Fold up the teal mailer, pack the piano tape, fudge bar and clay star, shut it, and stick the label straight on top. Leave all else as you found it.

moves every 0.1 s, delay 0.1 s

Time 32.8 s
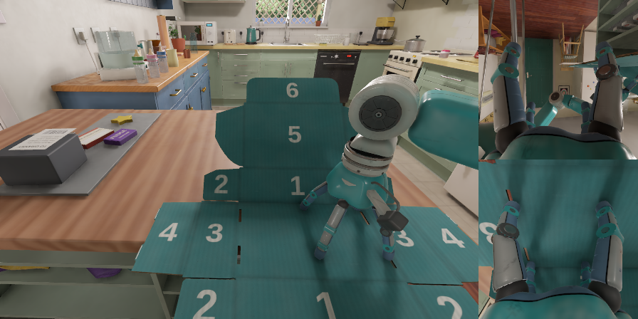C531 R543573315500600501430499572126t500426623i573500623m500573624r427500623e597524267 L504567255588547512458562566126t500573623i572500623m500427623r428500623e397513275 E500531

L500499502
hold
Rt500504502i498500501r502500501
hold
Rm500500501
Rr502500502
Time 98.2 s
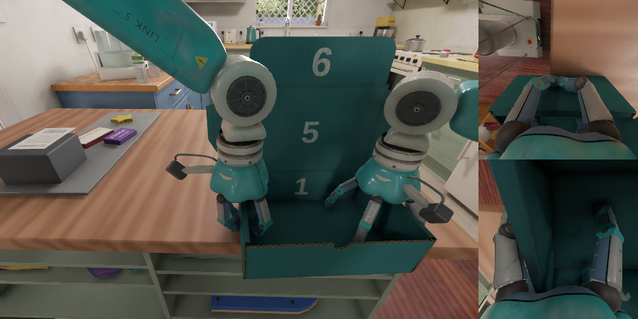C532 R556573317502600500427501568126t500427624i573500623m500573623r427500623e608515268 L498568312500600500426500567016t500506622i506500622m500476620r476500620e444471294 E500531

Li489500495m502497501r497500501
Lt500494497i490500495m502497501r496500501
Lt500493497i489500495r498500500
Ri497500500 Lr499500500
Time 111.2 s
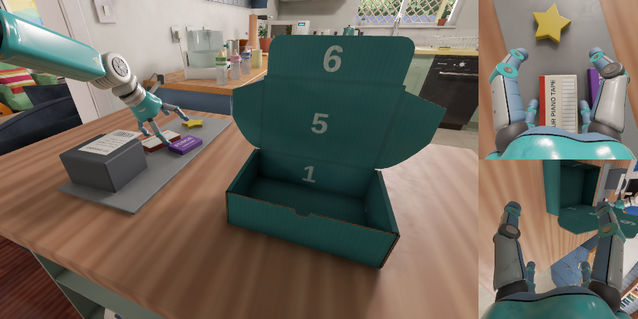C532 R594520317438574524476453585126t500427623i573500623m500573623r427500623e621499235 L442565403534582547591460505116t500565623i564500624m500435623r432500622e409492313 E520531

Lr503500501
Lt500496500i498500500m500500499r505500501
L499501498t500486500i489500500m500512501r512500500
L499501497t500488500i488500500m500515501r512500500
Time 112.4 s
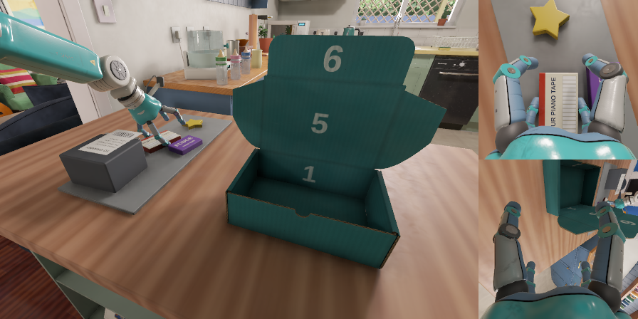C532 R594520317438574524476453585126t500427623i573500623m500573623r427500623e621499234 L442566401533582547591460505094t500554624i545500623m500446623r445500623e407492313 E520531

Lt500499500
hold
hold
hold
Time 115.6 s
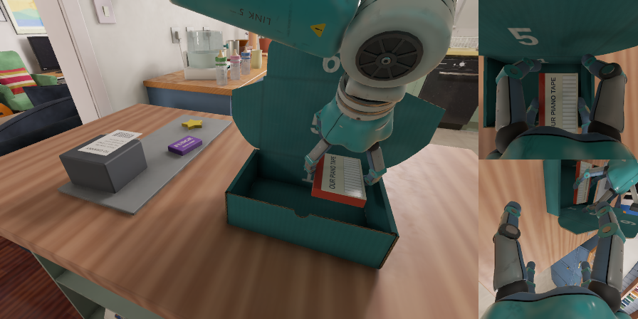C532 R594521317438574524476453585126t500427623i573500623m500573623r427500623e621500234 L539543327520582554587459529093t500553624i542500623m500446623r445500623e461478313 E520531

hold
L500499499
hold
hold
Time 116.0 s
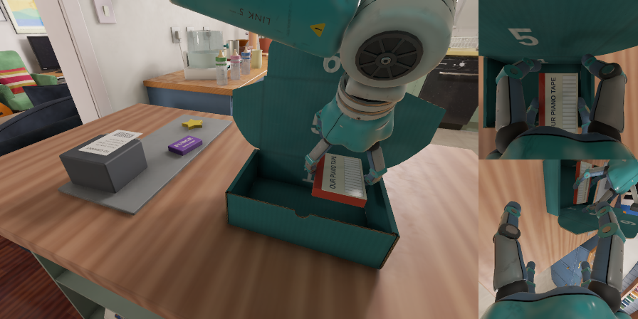C532 R594521317438574524476453585126t500427623i573500623m500573623r427500623e621500234 L539543327521582554586459529093t500553624i542500623m500446623r445500623e461478313 E520531

L500519499
L500540499
L500547499
L500543500
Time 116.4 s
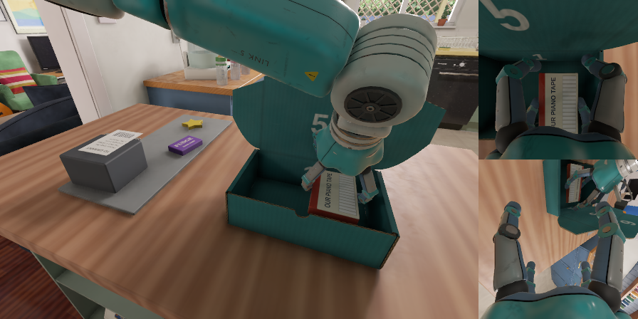C532 R594521317438574524476453585126t500427623i573500623m500573623r427500623e621500234 L539558327521582554587459529093t500553624i542500623m500446623r445500623e462487310 E520531

L500531499
L500518499
L499507499
L499501499
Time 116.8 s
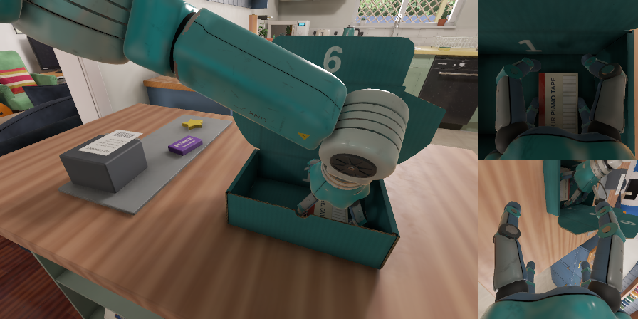C532 R594520317438574524476453585126t500427623i573500623m500573623r427500623e621500234 L540568328521582554587459529093t500553624i542500623m500446623r445500623e463493308 E520531

hold
hold
L500499499
L500500499
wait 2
L500499499t500501500i502500500m500509501r509500501
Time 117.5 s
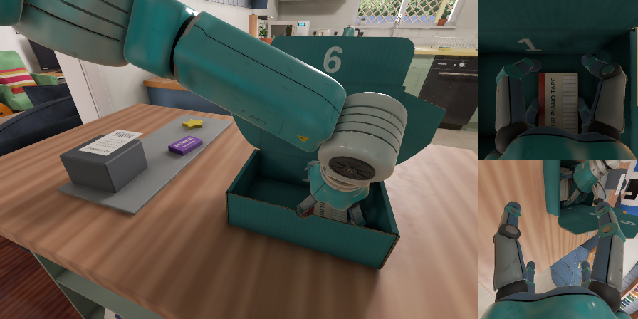C532 R594520317438574524476453585126t500427623i573500623m500573623r427500623e621500234 L540568328521582554587459529093t500553624i542500623m500446623r445500623e464494308 E520531

L499498499t500504500i509500501m500503501r503500501
L499496499t500508499i517500500m500495500r496500500
L500495499t500508499i517500500m500493500r494500500
Lm500494500
hold
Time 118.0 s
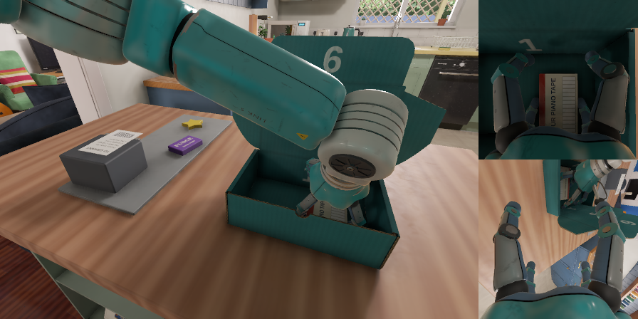C532 R594520317438574524476453585126t500427623i573500623m500573623r427500623e621500234 L539567327521582554587459529105t500559623i556500624m500442623r441500623e463493308 E520531

Lm500499500
hold
L499494500t500497500i497500500m500503500r503500500
L499472500t500493501i495500501m500506501r506500501
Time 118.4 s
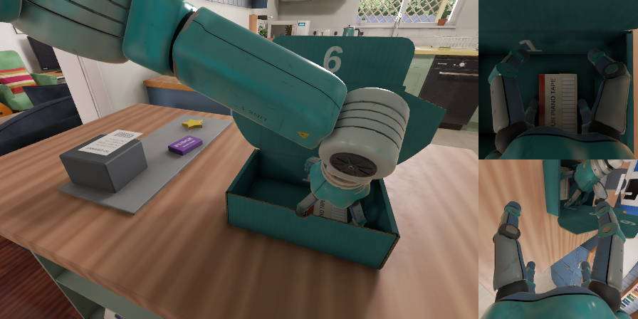C532 R594520317438574524476453585126t500427623i573500623m500573623r427500623e621500234 L539566327521582554587459529108t500561623i560500624m500439623r439500623e463493308 E520531

L498449499t500497500i498500500m500503500r502500500
L494439498t500496501i494500501m500507501r506500501e491460513
L486443498500500501500t500490500i484500500m500516500r516500500
L467464497499501501500t500499500i498500500m500503500r503500500
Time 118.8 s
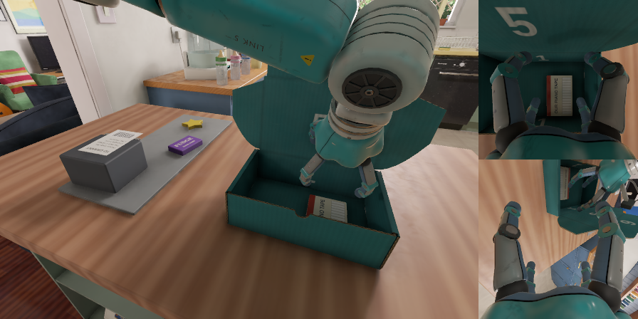C532 R594520317438574524476453585126t500427623i573500623m500573623r427500623e621500234 L538546327521582554586459529097t500556624i555500624m500445624r444500624e460482312 E520531

L448487496498502501500t500505499i506500499m500494499r494500499
L439501496498503501500
L438506495498503501500
L439507494498502501500t500501500
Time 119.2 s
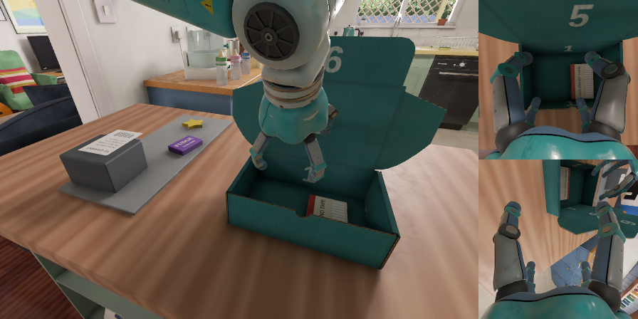C532 R594520317438574524476453585126t500427623i573500623m500573623r427500623e621500234 L512541325522584550588461526101t500558623i557500624m500443623r443500623e435474319 E520531

L438507494498502501500e442495499
L438507497498502502500e442490495
L439507501498503502500e441490489
L442508511498503501500e440491483
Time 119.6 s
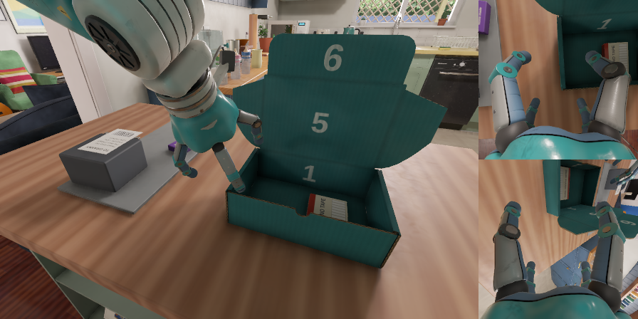C532 R594520317438574524476453585126t500427623i573500623m500573623r427500623e621499234 L489544324522585548590463525102t500558623i558500624m500443623r442500623e416471318 E520531

Re500499499 L447509523498503501500e447489480
L459510538497503502500
L473508551497503502500
L485506559498503501500
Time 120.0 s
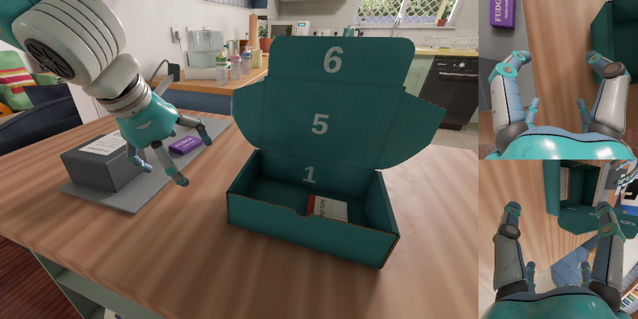C532 R594520317438574524476453585126t500427623i573500623m500573623r427500623e621500234 L468549336522587543591466522102t500558623i558500624m500442623r442500623e394467311 E520531

L492507561498503501500e513495506
L496506561498502501500
L498505561499502501500
L497505561499503501500
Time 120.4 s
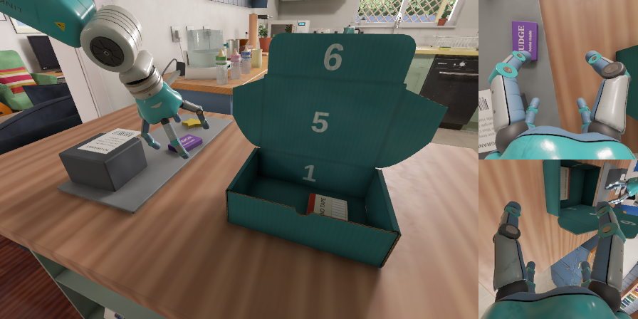C532 R594520317438574524476453585126t500427623i573500623m500573623r427500623e621499234 L464552363522589539593468520102t500558623i558500624m500442623r442500623e398464312 E520531

L496506560499503501500
L497505553499502501500
L497504546499501501500
L497503539499501500500
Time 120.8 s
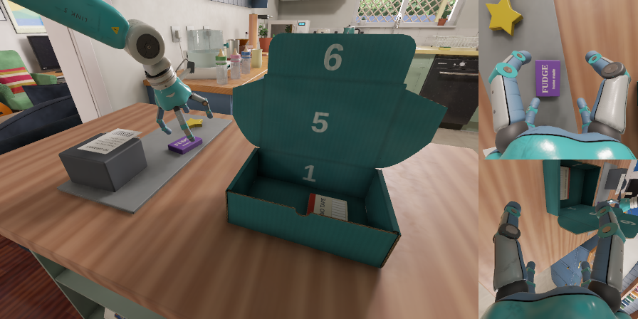C532 R594520317438574524476453585126t500427623i573500623m500573623r427500623e621499234 L463555388522590536594470517102t500558623i558500624m500442623r442500623e410472316 E520531

L497502523500501500500
hold
hold
hold
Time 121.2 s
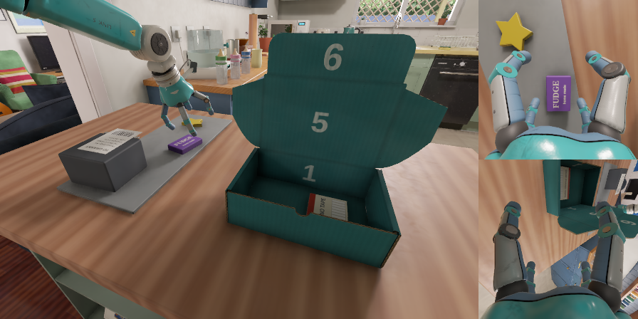C532 R594520317438574524476453585126t500427623i573500623m500573623r427500623e621499234 L462556396523591535594470516102t500558623i558500624m500442623r442500623e418480318 E520531

hold
hold
L501514499
L502528499
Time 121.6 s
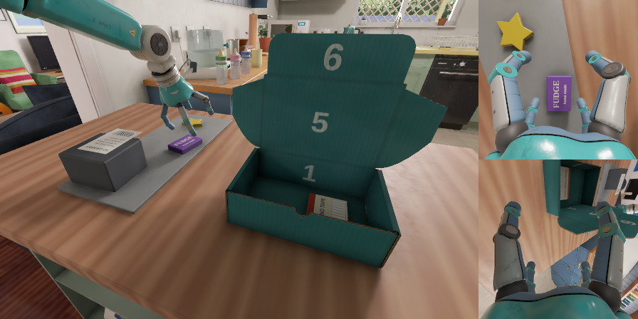C532 R594520317438574524476453585126t500427623i573500623m500573623r427500623e621499234 L462558396523591536594470516102t500558623i558500624m500442623r442500623e419482318 E520531

L502527498
L501516499
L500506499500499500500
L499500499
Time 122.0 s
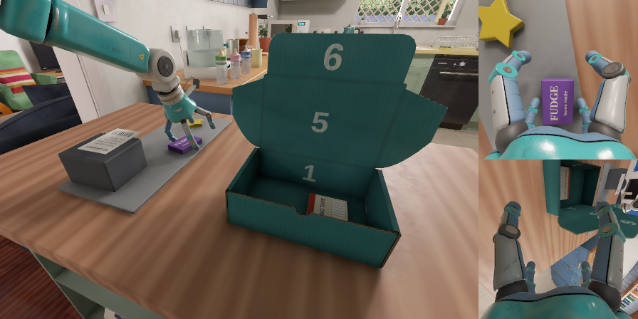C532 R594520317438574524476453585126t500427623i573500623m500573623r427500623e621499235 L463566396522591536594470517102t500558623i558500624m500443623r442500623e423488317 E520531

Lm500499500
L500500499
Lt500494500i497500500m500504500r504500500
L499500498t500487500i489500500m500512500r512500500
L499500497m500512500
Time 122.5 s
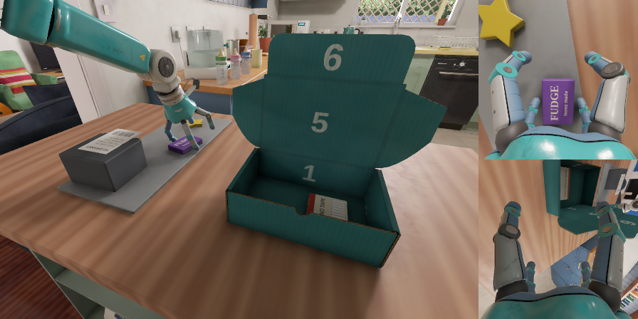C532 R594520317438574524476453585126t500427623i573500623m500573623r427500623e621499235 L463567396522591536594471517097t500555623i556500623m500444623r444500623e424488317 E520531

L499500497i489500500m500512500r512500500
L498499498t500496500i496500500m500505500r505500500
L498499498t500497500i495500500m500499500r499500500
L498499497t500503500i499500500m500501500r501500500
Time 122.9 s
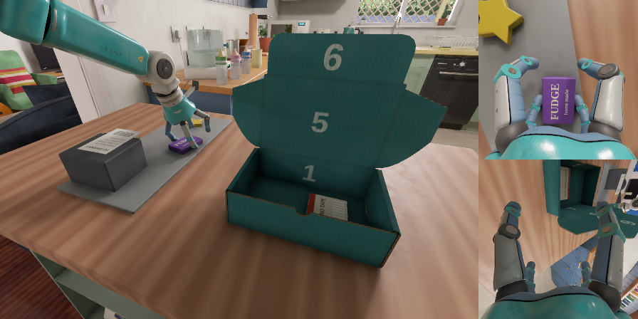C532 R594520317438574524476453585126t500427623i573500623m500573623r427500623e621499234 L462567395522591536594470517077t500544623i545500624m500454623r452500623e422488317 E520531

Li494500499m500507500r507500500
Lt500501500i492500499m500510499r510500499
Lm500510499r510500499
hold
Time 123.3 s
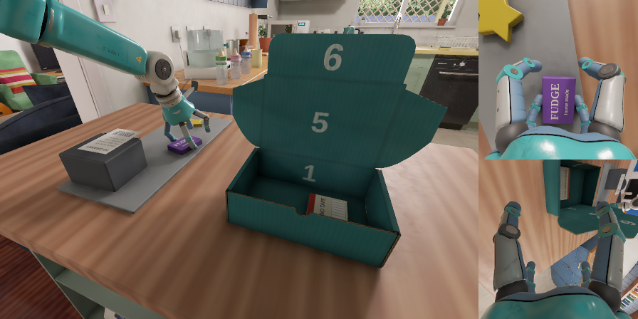C532 R594520317438574524476453585126t500427623i573500623m500573623r427500623e621499234 L462567395522591536594470517078t500546623i538500623m500455623r454500623e421488317 E520531

hold
hold
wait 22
L500490499
L500481497
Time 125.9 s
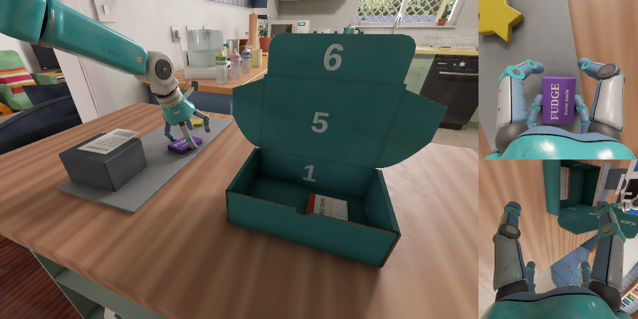C532 R594520317438574524476453585126t500427623i573500623m500573623r427500623e621499234 L462567395522591536594470517077t500546623i537500623m500455623r454500623e421487317 E520531

L503477484
L506480468500499500500
L508482457500498500500
L510485447500498500500
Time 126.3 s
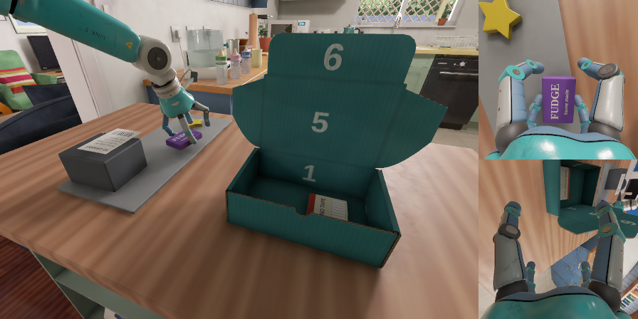C532 R594520317438574524476453585126t500427623i573500623m500573623r427500623e621499234 L464560388522591536594470518077t500546623i537500623m500455623r454500623e414477317 E520531

L512487440500497500500
L512488437499497500500
L513488437499497500500
L516487438500497500500e496490498
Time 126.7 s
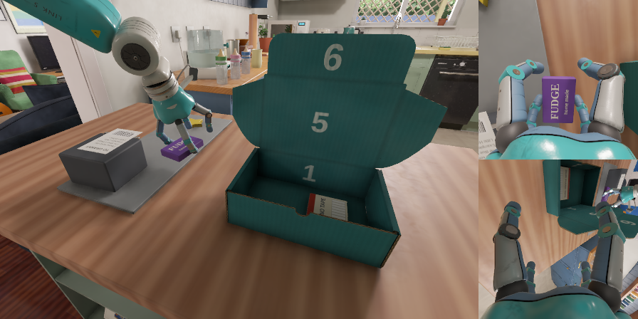C532 R594520317437574524476453585126t500427623i573500623m500573623r427500623e621499234 L469555364521590537593470521077t500546623i537500623m500455623r454500623e405465315 E520531

L521486441500497500500
L530484447499497500500
L539483456499496500500
L549481471500496500500
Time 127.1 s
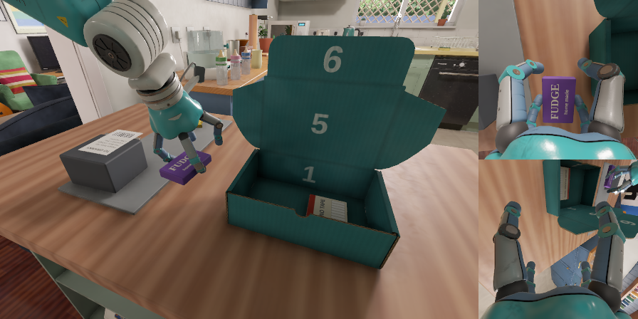C532 R594520317438574524476453585126t500427623i573500623m500573623r427500623e621499234 L481549337519590538592470526077t500546623i537500623m500455623r454500623e411463317 E520531

L556481485499496500500e553497509
L559481496499495500500e557494505
L557487501500496500500e554500501
L549504502500497500500e548511498
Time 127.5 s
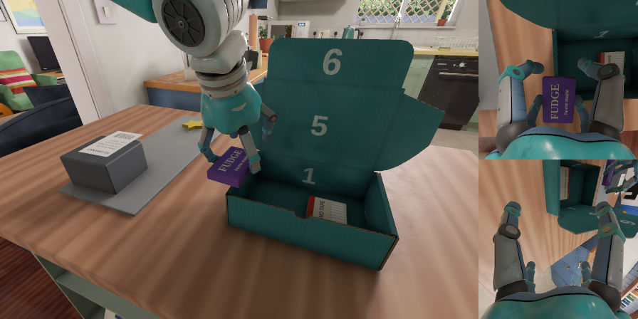C532 R594521317438574524476453585126t500427623i573500623m500573623r427500623e621500234 L502543332517591539590470532077t500546623i537500623m500455623r454500623e428463319 E520531

L536512502500498500500
L516509501
L503501500
hold
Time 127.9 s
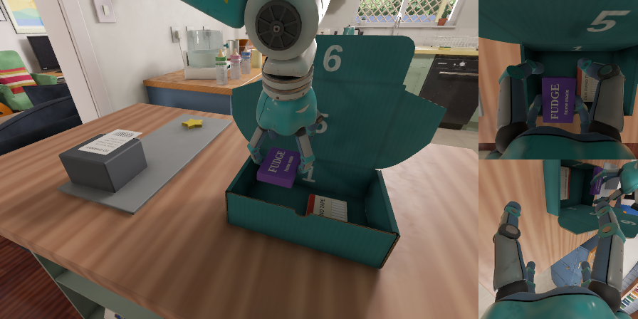C532 R594520317438574524476453585126t500427623i573500623m500573623r427500623e621499234 L517545333515591539589470535077t500546623i537500623m500455623r454500623e444466318 E520531

hold
hold
hold
hold
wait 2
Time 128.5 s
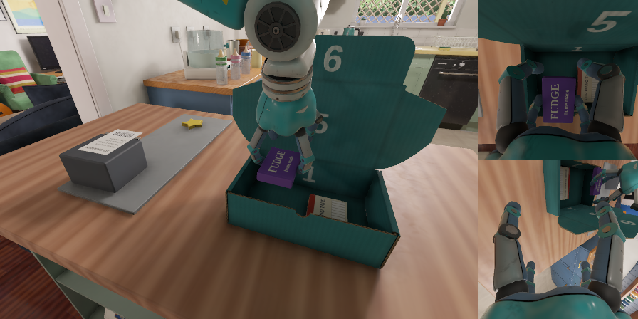C532 R594520317438574524476453585126t500427623i573500623m500573623r427500623e621499234 L517545333515591540589470534077t500546623i537500623m500455623r454500623e444466318 E520531

hold
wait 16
L500519499
L500540499
L500548499
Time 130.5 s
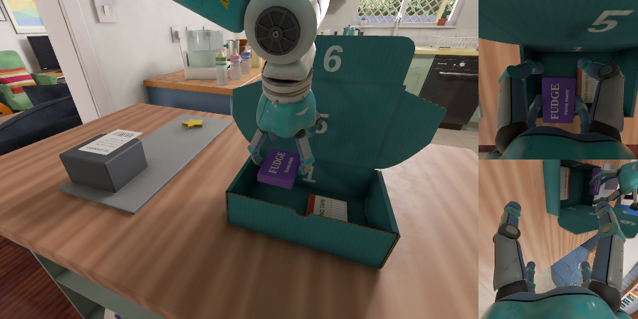C532 R594520317438574524476453585126t500427623i573500623m500573623r427500623e621499234 L517551333515591539589470534077t500546623i537500623m500455623r454500623e445473318 E520531

L500543499
L499531498
L500518499500499499500
L500507499
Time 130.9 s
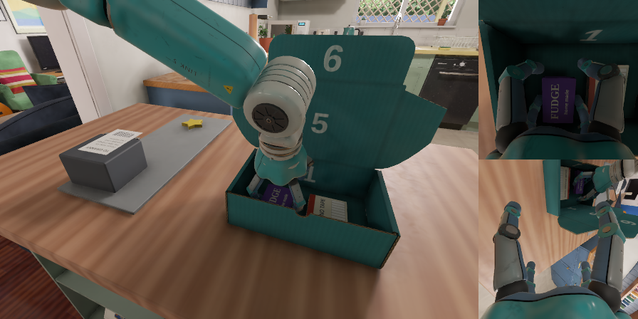C532 R594520317438574524476453585126t500427623i573500623m500573623r427500623e621499234 L517567333515591540589470534077t500546623i537500623m500455623r454500623e447482316 E520531

L499501499500500500500
hold
hold
hold
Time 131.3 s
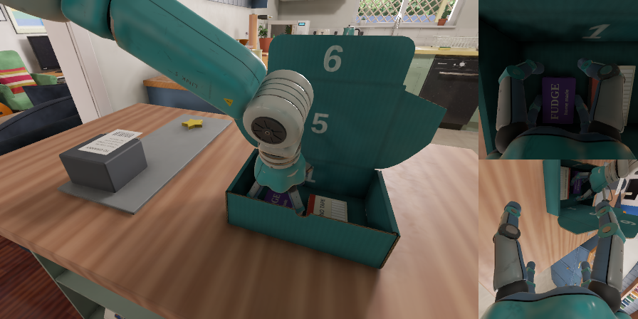C532 R594520317438574524476453585126t500427623i573500623m500573623r427500623e621499234 L517569333515591539589470535077t500546623i537500623m500455623r454500623e447484316 E520531

L500499500
L500500500
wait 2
L500498499
L500497499t500501500i502500500m500506500r506500500
L500496499t500504500i509500501m500499500r499500500
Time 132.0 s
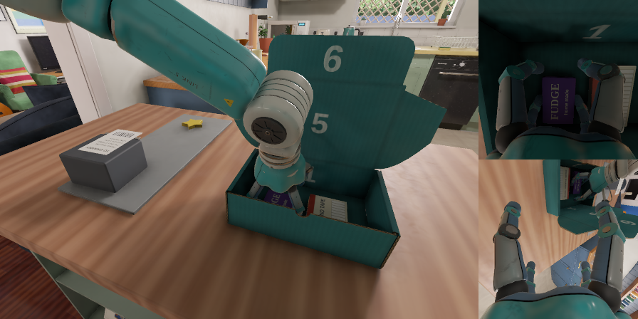C532 R594520317438574524476453585126t500427623i573500623m500573623r427500623e621499234 L517569333515591539589470535077t500546623i537500623m500455623r454500623e448484316 E520531

L499495499t500507500i516500501m500492500r494500500
Lt500507500i515500500m500491500r493500500
Lm500492500r493500500
Lm500496500r496500500
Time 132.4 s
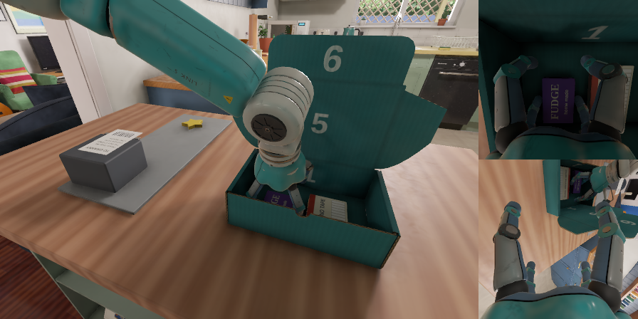C532 R594520317438574524476453585126t500427623i573500623m500573623r427500623e621499234 L517568333515591539589470535092t500553623i551500623m500448623r448500623e447483316 E520531

Lm500499500r499500500
L500494499m500501500
L500472499r501500500e499480503
L499449500e492463506
